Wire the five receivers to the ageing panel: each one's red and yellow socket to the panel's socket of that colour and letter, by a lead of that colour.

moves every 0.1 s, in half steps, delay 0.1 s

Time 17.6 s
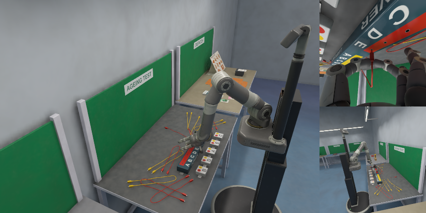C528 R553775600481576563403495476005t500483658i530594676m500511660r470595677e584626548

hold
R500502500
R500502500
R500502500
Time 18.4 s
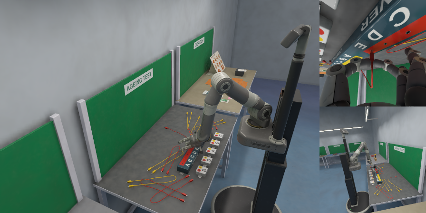C528 R553776599481576563403495476005t500483658i530595676m500511660r470595677e583627547

R500506500497504503500t500515491i500501499m500478485r500501499
R501506502485502498500
R499504504471500494500i500499501m500477485r500499500
R500502506467498493500
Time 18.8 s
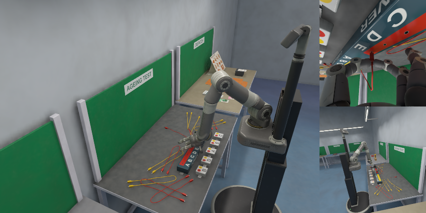C528 R553776599482582555403494478005t500484658i530596675m500511660r470595676e584623554

R500502506465498493500t500515491
R501502504464498492500
R499502504467498493500
R497506503478498496500e507492538
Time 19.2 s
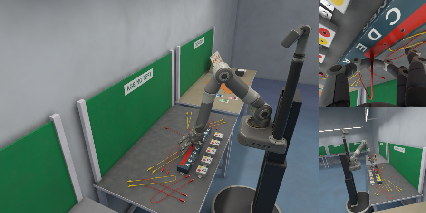C528 R554777600487593533403494478004t500484658i530595676m500511660r470595676e588617568

R498510501
R499514498
R500516500498500501500
R499518502
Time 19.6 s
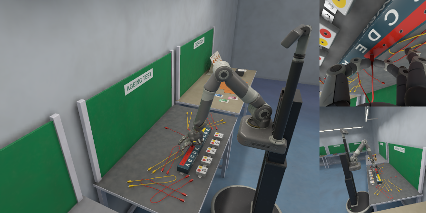C528 R554777600487595529403493478005t500484658i530595676m500512660r470595676e588617569

R499520502
R499516502
R499518502
hold
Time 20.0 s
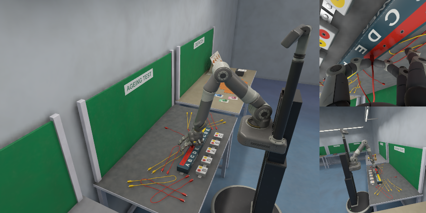C528 R554779600486595529403492478005t500484657i530595676m500512659r470595676e587618568

R498518501
hold
hold
R498512501
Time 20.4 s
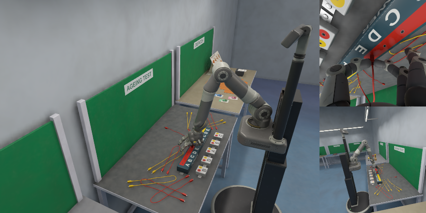C528 R554779600486595529403492478005t500484657i530595676m500513659r470595676e587618568

R498506501t500511494m500481490
R498502501t500504498m500493497
R498500501t500499500m500501500
R498498501t500498500m500502500
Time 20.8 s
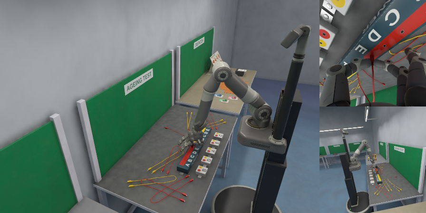C528 R554778600487595529403493478005t500484657i530595676m500512659r470595676e587618569

R500494500t500496500m500504500
R501480498t500495500m500505500
R505462494i500512493m500505500r500512494
R514442492i500517491r500517491
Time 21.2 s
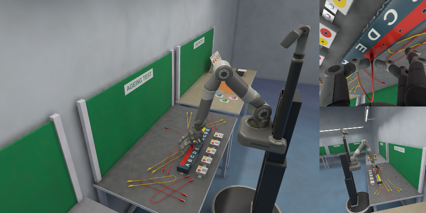C528 R554774599487595529403493478014t500479657i530596676m500517659r470596675e591614570

R523424493i500521487m500503501r500517491
R538410495i500516489r500516489
R548406501t500500501i500512490r500514489
R534436509498506501500i500509493r500511491
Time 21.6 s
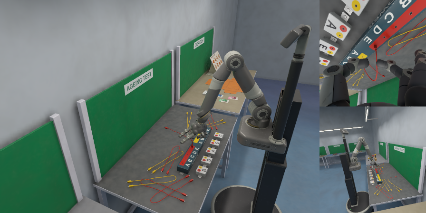C528 R561755598486595529403492478018t500478657i530618662m500519660r470617663e612600576

R507474517495516504500t500500501i500506495r500507494
R482494530493528510500
R473492545488542516500i500501499r500502499
R472492560484554523500
